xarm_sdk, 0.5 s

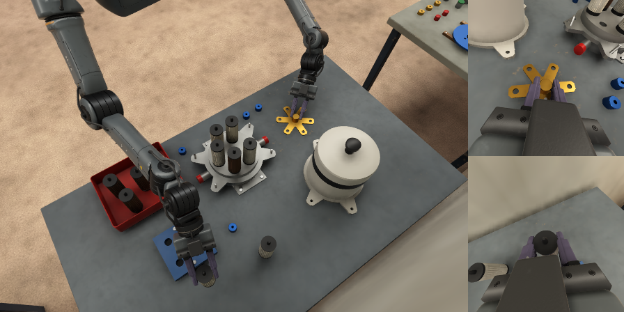R 782 -356 173, 74 -28 -62, -36 -93 0, 42. L 516 266 30, 44 -69 -57, -84 -54 0, 25. Base. Camera 913 -360 994, -38 30 -88, 63 78 -1
right.set_servo_cartesian([781.5, -355.8, 173.2, -179.7, -52.0, -21.3])
right.set_gripper_position(384)
left.set_servo_cartesian([515.6, 266.1, 30.3, -179.9, -55.0, -57.5])
left.set_gripper_position(224)
base.move(0.0, 0.0, 0.0)

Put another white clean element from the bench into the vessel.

right.set_servo_cartesian([721.1, -295.5, 253.8, -179.7, -52.0, -17.9])
right.set_gripper_position(296)
left.set_servo_cartesian([515.4, 266.0, 29.4, -180.0, -54.9, -57.3])
left.set_gripper_position(0)
base.move(0.1, 0.0, 0.0)
